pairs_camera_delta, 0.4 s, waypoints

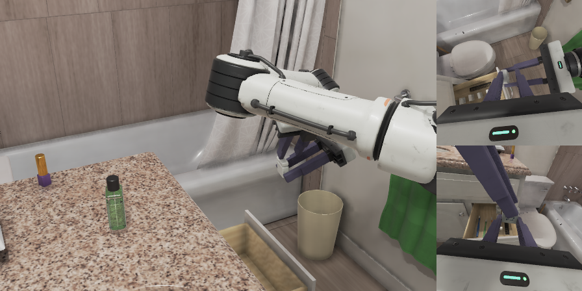R 171 67 1191, -87 49 -1, -25 -43 87, 41. L 177 15 1163, -10 51 86, 97 -15 21, 34. Camera 900, 0 -89 -45

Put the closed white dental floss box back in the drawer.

R: position x=+1 y=+1 z=+1 rotation rx=+0.0 ry=-0.1 rz=+0.3 grip=-10 | L: position x=-13 y=+10 z=-14 rotation rx=+0.8 ry=+1.0 rz=-2.1
